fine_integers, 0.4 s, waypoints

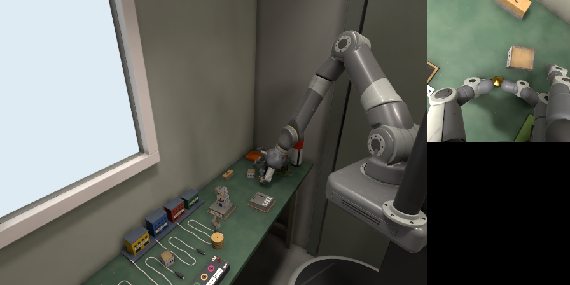R 538 107 685, 32 33 -89, 80 -59 7, 12, tips 0 -21 158, 30 98 176, 0 15 160, -30 108 170. Camera -240 778 1361, 80 -42 -42, -48 -87 -5
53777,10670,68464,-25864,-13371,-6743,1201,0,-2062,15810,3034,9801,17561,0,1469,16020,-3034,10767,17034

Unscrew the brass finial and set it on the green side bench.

53665,11068,67952,-25513,-13173,-6901,0,0,-1557,15571,3034,9791,17568,0,717,15660,-3034,10693,17122
